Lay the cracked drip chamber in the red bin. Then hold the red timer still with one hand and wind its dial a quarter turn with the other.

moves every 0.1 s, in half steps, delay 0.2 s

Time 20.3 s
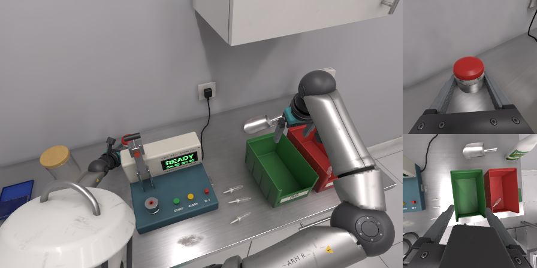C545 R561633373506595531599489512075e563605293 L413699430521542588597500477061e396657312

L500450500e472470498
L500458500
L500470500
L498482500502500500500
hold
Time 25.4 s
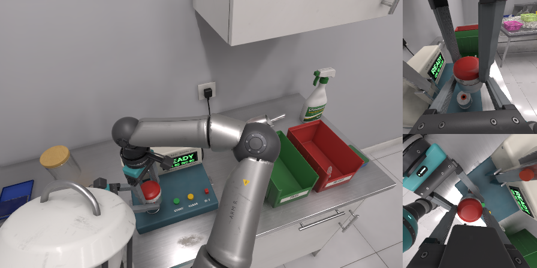C545 R457653341500600500541500591061e523589326 L459661342585542532536500407061e354646285

R500500500500530500500
R500500500502552498500e499504504
R500500500502572498500
R500500500500584500500e500500500
R500500500500590500500e500502502
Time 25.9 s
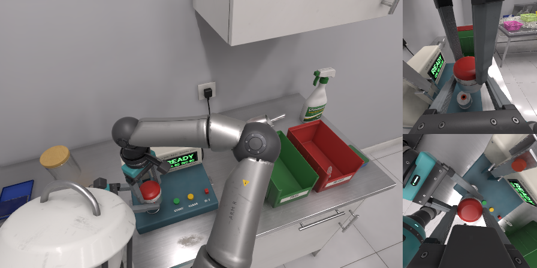C545 R457653341500600500561500580061e523589326 L459661342585542532536500407061e354646285

R500500500500592500500e500502502
R500500500500592500500e498500500
R500500500500588500500e498498500
R500500500500580498500e498502502
R500500500500562498500
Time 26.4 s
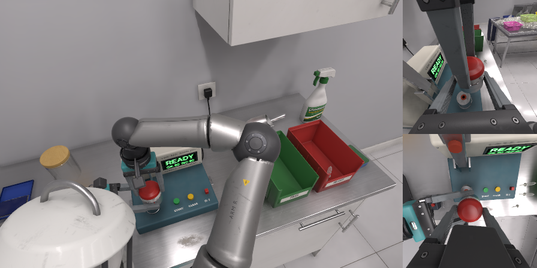C545 R457653341500600500599500516061e523589326 L459661342585542532536499407061e354646285

R500500500500542500500 L500500500502500502500
R500500500500522500500
hold
hold
R500500500498500498514
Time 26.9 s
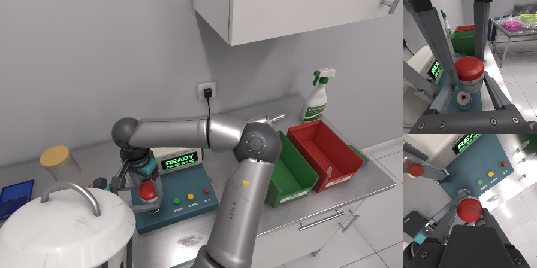C545 R457653341499600501591501458061e523588325 L460661342585542532536499407061e354646285

R500500500498500498511
hold
hold
R500498500
R500484500
